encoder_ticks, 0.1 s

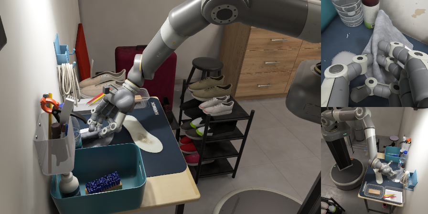R joints -41 72 -38 87 91 70 -58, 693 331 768, 21 65 -73, 95 -32 0, 2, tips 0 -14 176, 30 15 178, 0 12 178, -30 -25 119. Torso joints 771. Camera 160 844 1336, 42 -73 -54, -85 -53 5
1581,2869,1621,3034,3086,2850,1390,2,0,-14,176,30,15,178,0,12,178,-30,-25,119,771

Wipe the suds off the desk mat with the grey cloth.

1569,2855,1634,3082,3108,2845,1352,0,0,-11,175,30,15,178,0,4,175,-30,-25,120,771
